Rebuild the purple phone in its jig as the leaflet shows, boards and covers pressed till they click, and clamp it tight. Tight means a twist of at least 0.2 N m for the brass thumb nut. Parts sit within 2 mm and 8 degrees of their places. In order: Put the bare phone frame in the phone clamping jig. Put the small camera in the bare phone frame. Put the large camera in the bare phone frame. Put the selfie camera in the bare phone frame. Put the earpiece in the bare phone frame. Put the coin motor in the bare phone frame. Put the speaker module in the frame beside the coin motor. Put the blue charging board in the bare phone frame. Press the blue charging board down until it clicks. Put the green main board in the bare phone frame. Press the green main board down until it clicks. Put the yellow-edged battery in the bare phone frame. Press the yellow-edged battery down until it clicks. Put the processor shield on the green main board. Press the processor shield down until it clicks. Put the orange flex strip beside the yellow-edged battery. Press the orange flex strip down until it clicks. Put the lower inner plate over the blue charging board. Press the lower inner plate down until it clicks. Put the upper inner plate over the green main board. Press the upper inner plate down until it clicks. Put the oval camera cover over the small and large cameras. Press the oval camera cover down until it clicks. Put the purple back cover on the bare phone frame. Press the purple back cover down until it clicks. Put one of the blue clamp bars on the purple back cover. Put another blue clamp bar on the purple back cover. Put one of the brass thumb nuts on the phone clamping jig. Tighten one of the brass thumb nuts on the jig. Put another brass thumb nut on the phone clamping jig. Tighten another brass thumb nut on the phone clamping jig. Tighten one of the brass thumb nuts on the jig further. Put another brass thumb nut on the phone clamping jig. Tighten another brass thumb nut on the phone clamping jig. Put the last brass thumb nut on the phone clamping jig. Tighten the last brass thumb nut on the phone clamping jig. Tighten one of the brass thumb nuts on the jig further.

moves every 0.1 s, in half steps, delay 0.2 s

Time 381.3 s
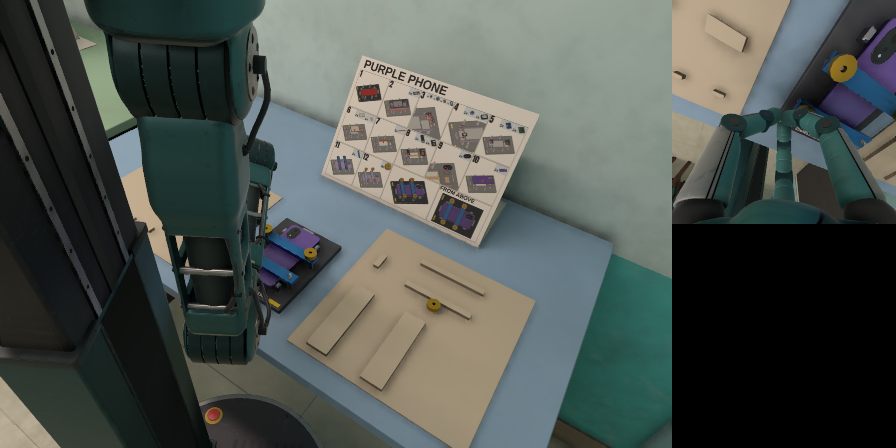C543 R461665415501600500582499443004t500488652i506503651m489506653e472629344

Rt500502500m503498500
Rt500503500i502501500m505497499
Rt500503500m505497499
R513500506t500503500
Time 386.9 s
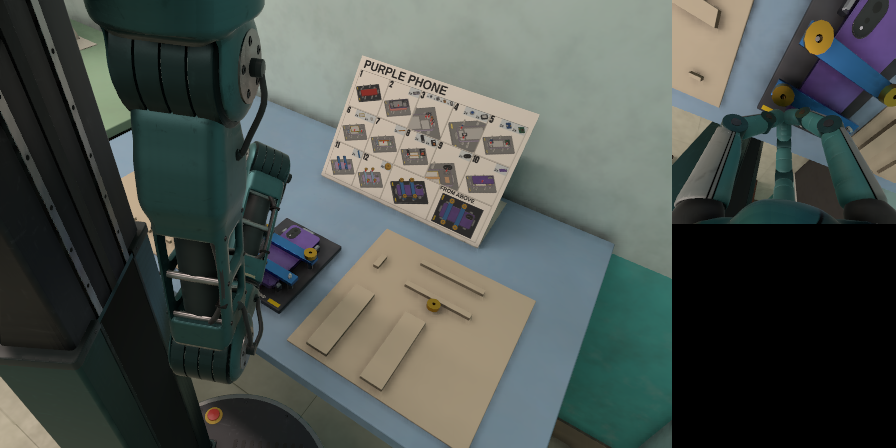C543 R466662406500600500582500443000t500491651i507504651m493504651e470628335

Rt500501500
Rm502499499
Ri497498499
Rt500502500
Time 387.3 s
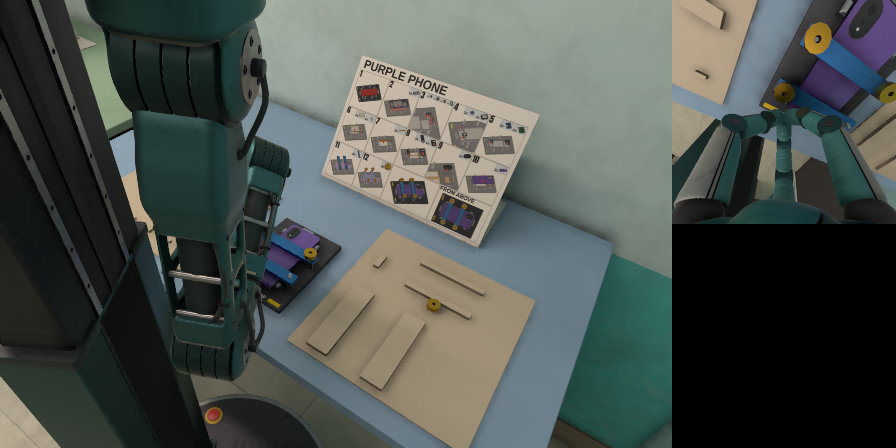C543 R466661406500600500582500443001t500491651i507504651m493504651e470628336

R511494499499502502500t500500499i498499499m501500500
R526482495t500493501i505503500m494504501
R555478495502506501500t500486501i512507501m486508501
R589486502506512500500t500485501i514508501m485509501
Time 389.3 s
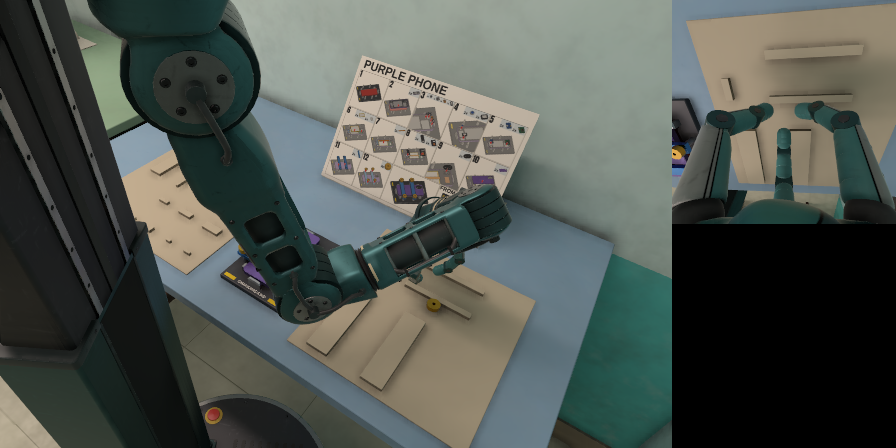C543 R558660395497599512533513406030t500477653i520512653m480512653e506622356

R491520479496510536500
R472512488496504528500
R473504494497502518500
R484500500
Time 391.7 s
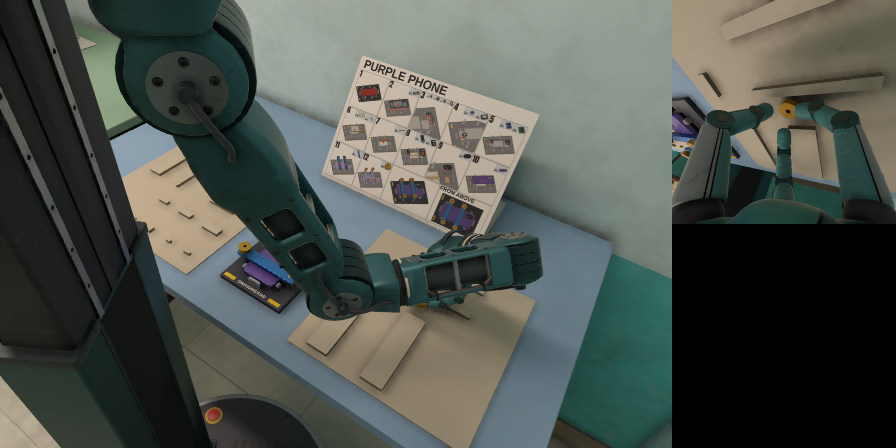C543 R551671391468594511516517403030t500477653i520512653m480512653e507622356

R482500505
R483500508
R481500507
R481500507
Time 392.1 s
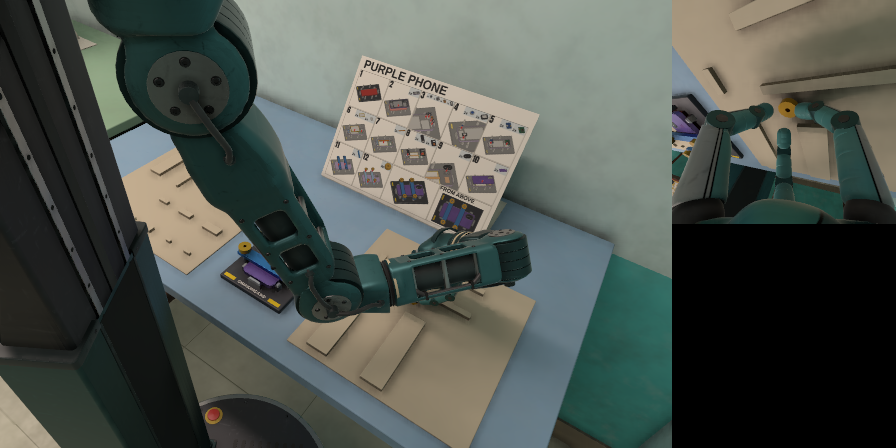C543 R547671392468594511516517403030t500477653i520512653m480512653e504623356

R481500507
R482500505
R484500506
R491496504
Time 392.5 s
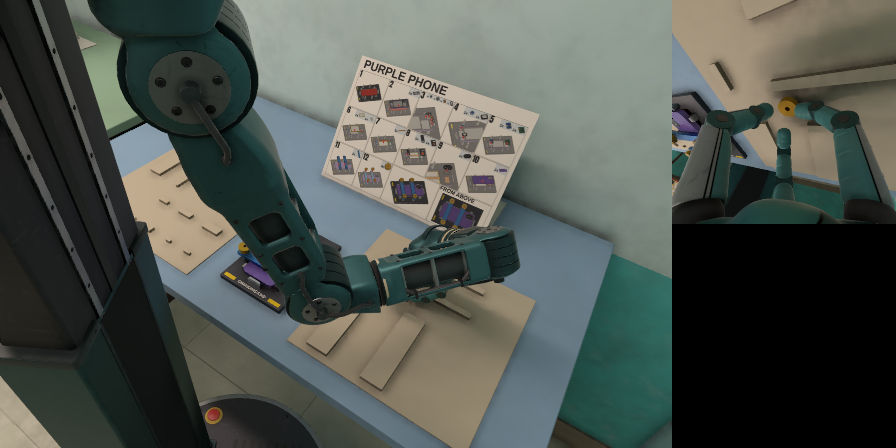C543 R543671393468594511516517403030t500477653i520512653m480512653e500625355

R498490499
R502482499
R504478499
R502486499
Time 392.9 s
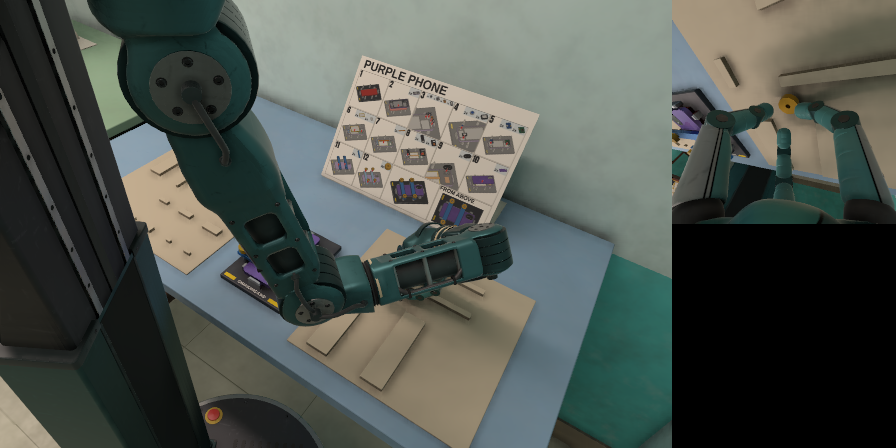C543 R542670394468594511516517403030t500477653i520512653m480512653e499625355

hold
R500498500
hold
R500500500499498498500t500498500i502501500m498501500
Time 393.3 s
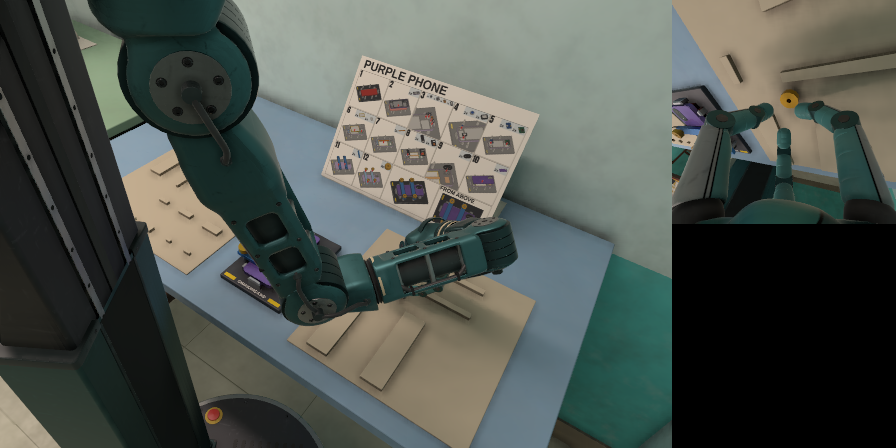C543 R542667394468594511516517403030t500477653i520512653m480512653e500625356

R499500502497494489500
R495500503494488478500
R493500502491482466500
R493502502488480461500
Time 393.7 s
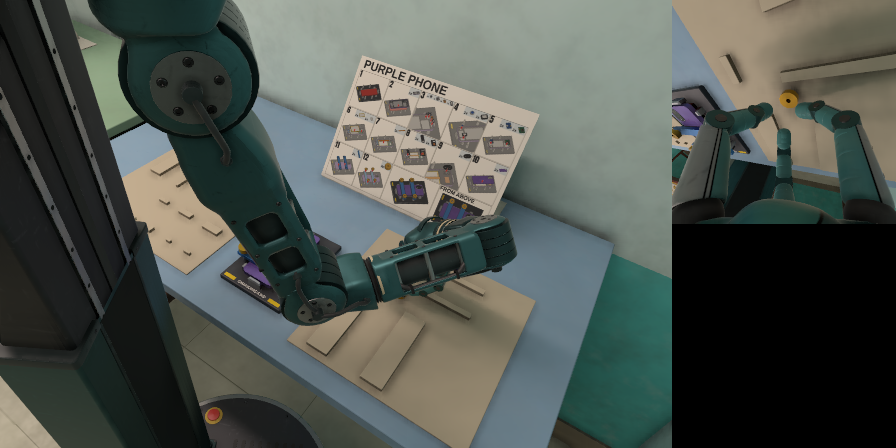C543 R542667394475597508522513403034t500475653i522513653m478512653e497625356

R495502503491484466500
R496500501494488476500
R498500499
hold
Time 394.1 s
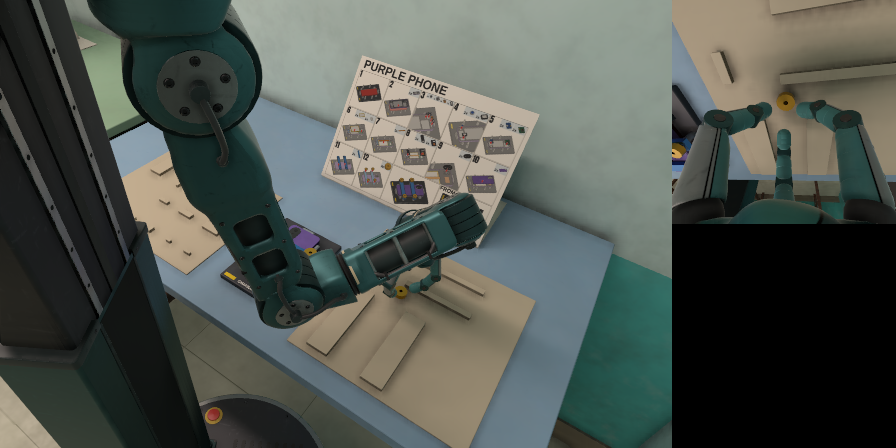C543 R542668394497600500534502406034t500475653i522513653m478513653e489627355

R500502500500500500500
R500500500
R502502501
R507516506
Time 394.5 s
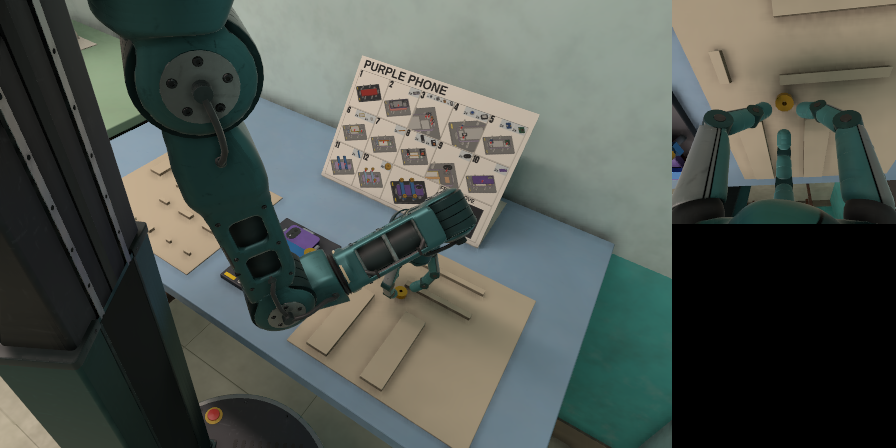C543 R542668394500600500536500407034t500475653i522513653m478513653e488628355

R510530509
R508532508
R503524503
R500514500
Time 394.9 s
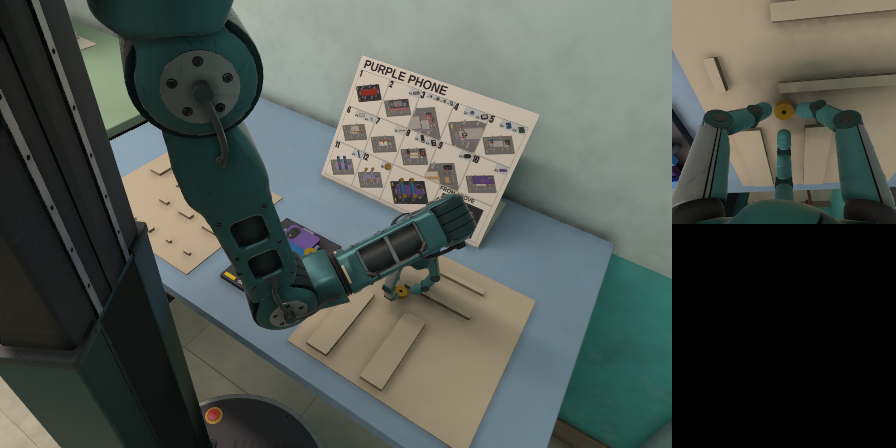C543 R543673395500600500536500407034t500475653i522513653m478513653e489627356

R498508499
R500504500
hold
hold
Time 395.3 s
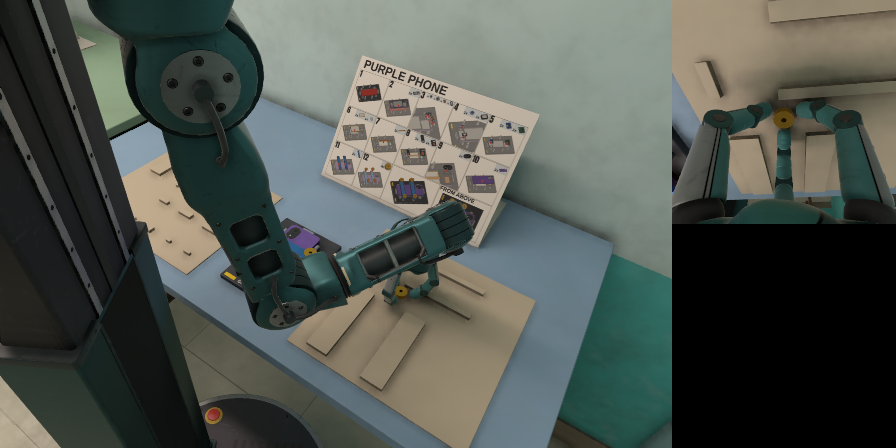C543 R543675395500600500536500407034t500475653i522513653m478513653e489627356

hold
Rt500506500i495497500m505497500
hold
Rm505497500
Rt500503499i496498499m504498499
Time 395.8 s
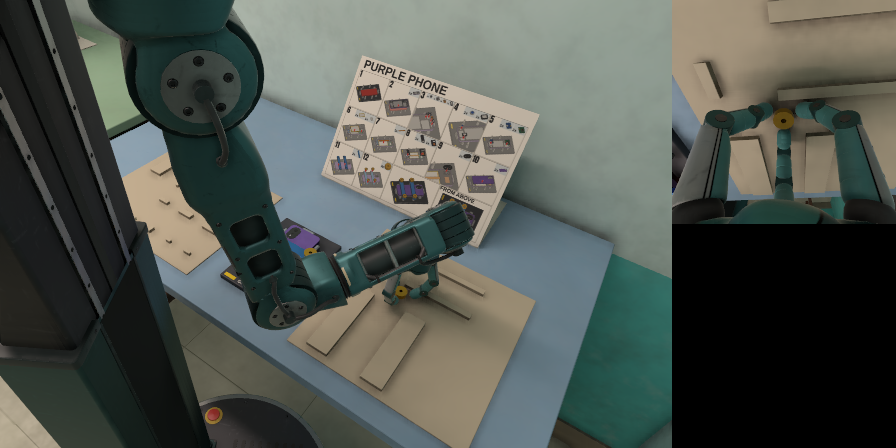C543 R543675395500600500536500407027t500479653i519511653m481511653e489627356

Rt500501500i498499500m501499500
hold
Rt500501500
Rm502499499
hold
R500498500t500502499i498499499
R500494500m502499499
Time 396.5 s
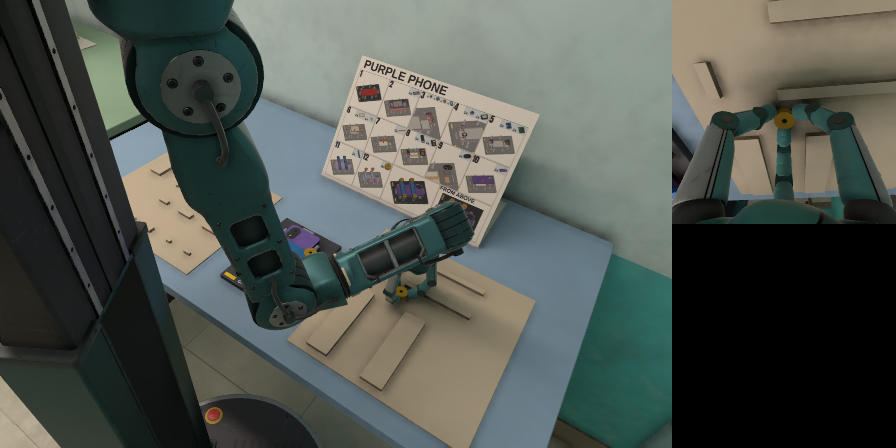C543 R543675395500600500536500407023t500480653i517510653m483510653e489627356

R500488500t500496499i503502499m497502499
R500482500t500493499i505503499m495503499
R500476500t500493499i506503499m494503499
R500470500t500497500i503502500m497502500
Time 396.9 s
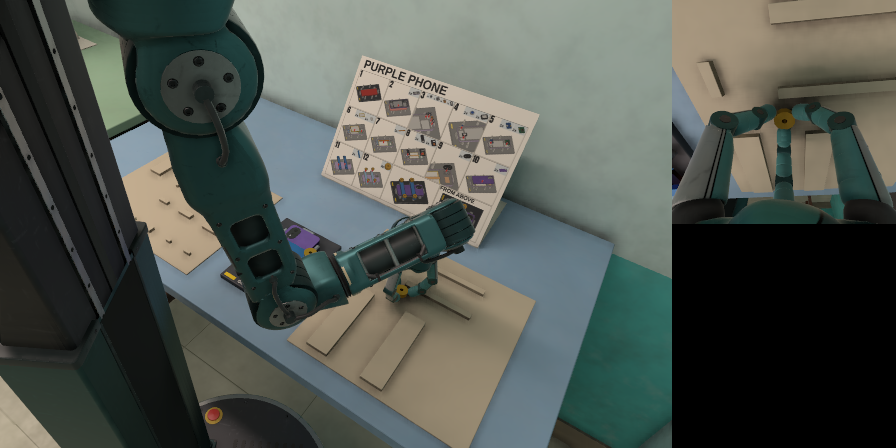C543 R543673395500600500536500407028t500477652i519511652m481511652e489627356

R500474500m499501501
R500486500
hold
hold
